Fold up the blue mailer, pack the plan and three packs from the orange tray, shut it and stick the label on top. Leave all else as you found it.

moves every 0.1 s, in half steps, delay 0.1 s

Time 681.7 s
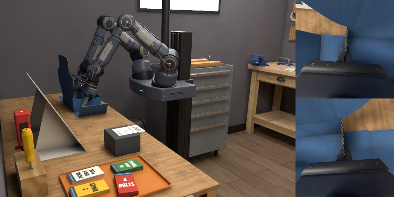C515 R376616678459589478452500588002e431494707 L405613624463591479452500588002e467494649

hold
L499498501501500501528
hold
hold
hold
hold
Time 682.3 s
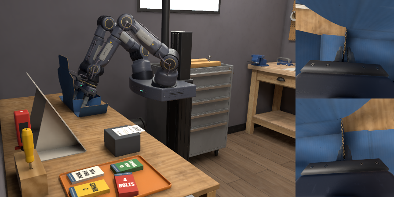C515 R376616678459589478452500588002e431495707 L404612625463590479452500588021e467494649

hold
L503494500
L506462503
L508422503
L517408492503500497500
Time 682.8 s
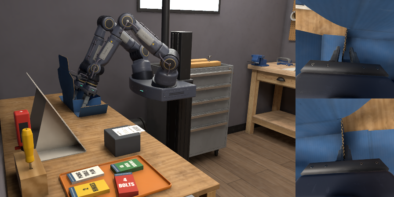C515 R376616678459589478452500588002e432495707 L405609625463590480452500588030e469491649

L526418478506502495500
L541446454512502489500
L555478433519502482470
L560496420522502480500
L558504419523502481500
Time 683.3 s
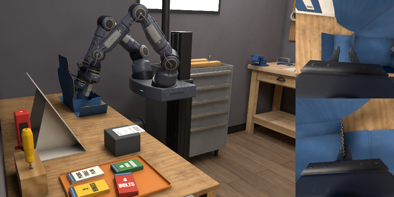C515 R376616678459589478452500588002e431495707 L414592616470594488453496588030e487481632

L558506422522502482500
L560506423522502482500
L557506426522502482500
L552506430519502482500
L536504453513502488500
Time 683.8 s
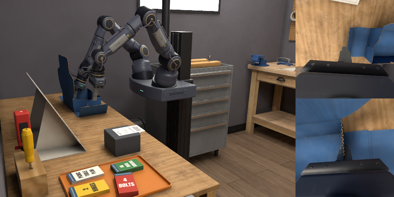C515 R376616678459589478452500588002e431495707 L430593594486599509453485587000e496487611

L516502479
hold
hold
L501498501
hold
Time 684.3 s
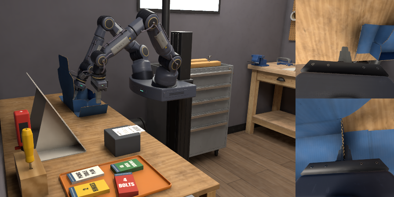C515 R376616678459589478452500588002e431495707 L435594588491598515453482586000e497490606

L500502500
L501526501511500506500
L503554503524500511500
L503568503528498515500
L500568506529498517500
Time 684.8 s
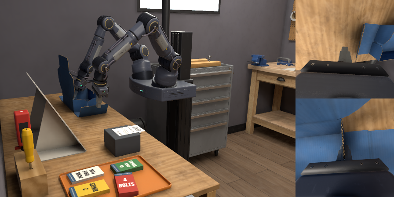C515 R376616678459589478452500588002e431495707 L435601588486596526454471584000e498495601

L497562511529500517500
L492554521529500517500
L483534538525500515500
L471512554519500512500
L465498562518500511500e498526489
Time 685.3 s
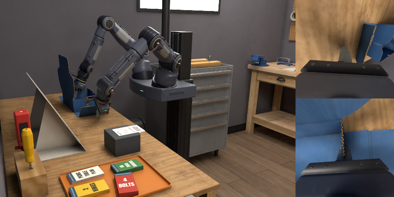C515 R376616678459589478452500588002e431495707 L432615594473583549460444573000e501512588

L468494562517500509500e499522490
L469484558514498506500
L471476554508500503500
L485492531501500501500
L498516504496500498500
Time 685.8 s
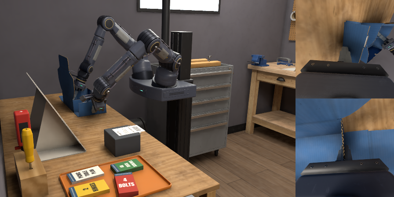C515 R376616678459589478452500588002e431495707 L424612609468575558463434565000e499515587

L504520496
L503512497
hold
hold
hold
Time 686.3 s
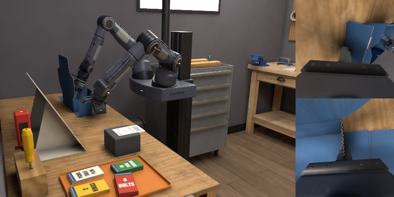C515 R376616678459589478452500588002e431495707 L425615608468576557463435566000e498516587

hold
L495490510
L492476515
L489460521
L486448526499500501540
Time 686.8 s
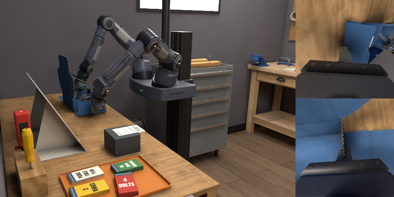C515 R376616678459589478452500588002e431495707 L424612609469576556463436567000e498515588

L483448532
L482454536500500500500
L480462540
L477470543
L476480544
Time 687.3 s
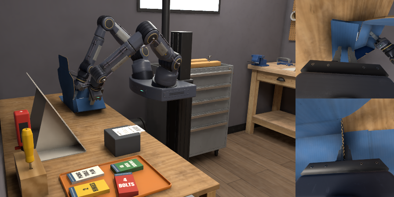C515 R376616678459589478452500588002e431495707 L419600618469577556462436567028e498506593

L474490549
L471498554
L472506556497500497500
L480512540475500485500
L489514521449500474500
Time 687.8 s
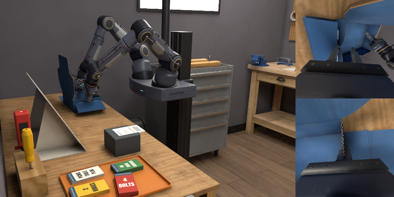C515 R376616678459589478452500588002e431495707 L412600630471579553461439569040e491504599

L487518507430498480500
L483524491422494493500
L481532479430492507500
L480540472443492518460
L481540471458494525500
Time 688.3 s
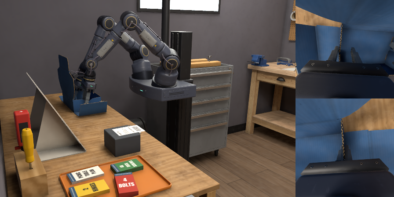C515 R376616678459589478452500588002e431495707 L408607630477597496453492588040e474491633

L481534474473496527500
L491518481487498518500
L500506489
L503498494
hold
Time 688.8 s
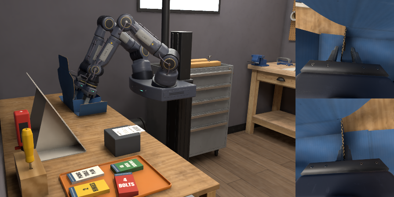C515 R376616678459589478452500588002e431495707 L405613625463591479451500587040e466494652

L503498497
hold
L503496500
hold
L501496501
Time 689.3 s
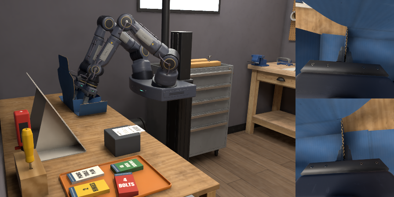C515 R376616678459589478452500588002e431495707 L405613624463591479451500587003e467494651

hold
hold
L500498503
hold
L499498501501500501528
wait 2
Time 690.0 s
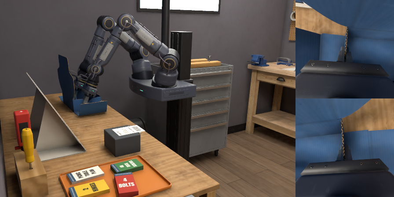C515 R376616678460589478452500588002e431494707 L405612625464591479451500587002e467494651

hold
hold
L503500500
hold
hold
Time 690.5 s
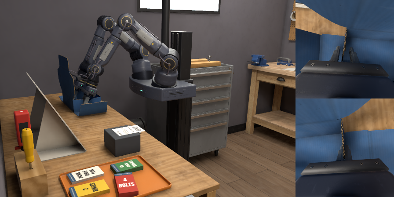C515 R376616678459589478452500588002e431495707 L405612625463591479451500587030e467493651

L501480501
L506442503
L513412499
L523410487503502497500
L534428466509502492500
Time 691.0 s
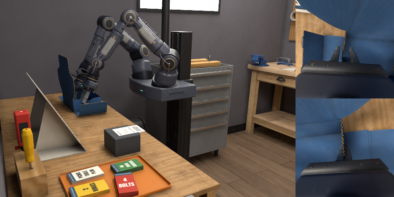C515 R376616678459589478452500588002e431495707 L406601625463591479451500587030e474486650

L549462441516502485500
L557490426521502481470
L560502420523502481500
L561504422523502481500
L560504423522502482500
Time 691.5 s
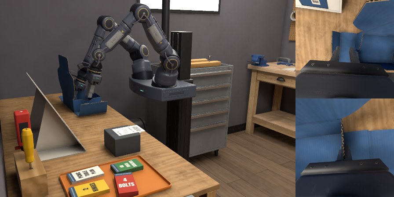C515 R376616678459589478452500588002e431495707 L419592609475597494452493588030e489481627

L557506426522502482500
L557506426520502484500
L546504444515502486500
L527502470509500492500
L507502490
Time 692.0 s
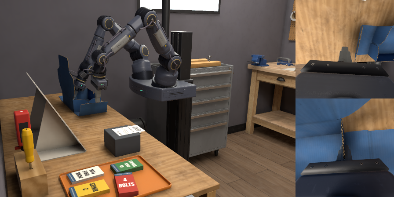C515 R376616678459589478452500588002e431495707 L434593589490599513452483586000e496488610

L501500499
hold
hold
hold
L501528501511500506500
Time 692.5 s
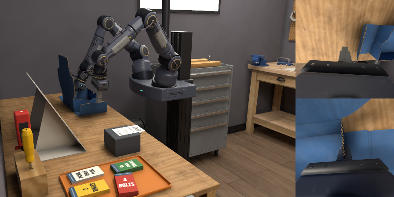C515 R376616678459589478452500588002e431495707 L436594588491598515452483586000e496489609

L501558501525500512500
L501570501531500515500
L500570506529500517500
L495562513528500518500
L489552521528500515500
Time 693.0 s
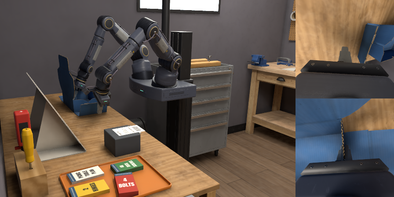C515 R376616678459589478452500588002e431494707 L436609589480591537456458579000e497501597

L481530539524500514500
L472510556519498512500
L468498562518498511500
L466494564517500509500
L468482557512500508500
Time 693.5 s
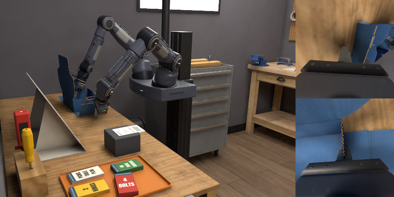C515 R376616678459589478452500588002e431495707 L429615601469578554461438568000e498513589

L471476551507500505500
L486494529501500501500
L498518504496500498500
L506522495
L503510497
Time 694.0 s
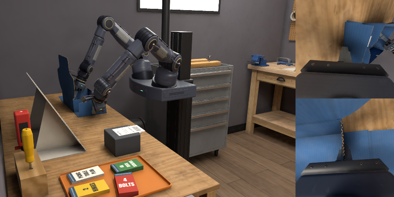C515 R376616678459589478452500588002e431495707 L425614608468576556462435566000e496513590

hold
L500500503499500499500
hold
hold
L497488508
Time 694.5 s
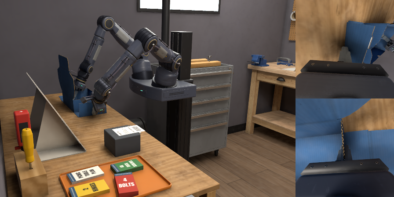C515 R376616678459589478452500588002e431495707 L425615608468577556462436567000e496514590

L492474515
L489460524
L486450526500502500540
L485450531
L482454536
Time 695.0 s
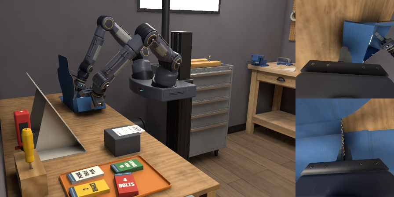C515 R376616678459589478452500588002e431494707 L422606612469577556462436567000e496508593

L480464537
L477472540
L477480546
L474488549
L471498554
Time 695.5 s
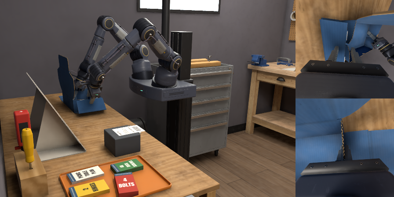C515 R376616678459589478452500588002e431495707 L417598623469577556462436567040e494502598

L471508554496500498500
L480512540475500485500
L489514521449498474500
L488520505429496479500
L483526491422494493500
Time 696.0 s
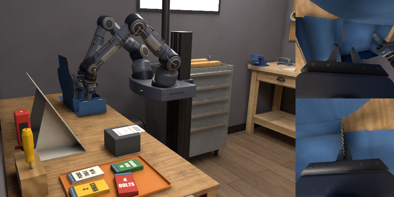C515 R376616678459589478452500588002e431494707 L411601632479592533455461580040e482496613

L480534481429492506500
L479540471441492519460
L480540469458494525500
L484532474475496526500
L492520483488498517500
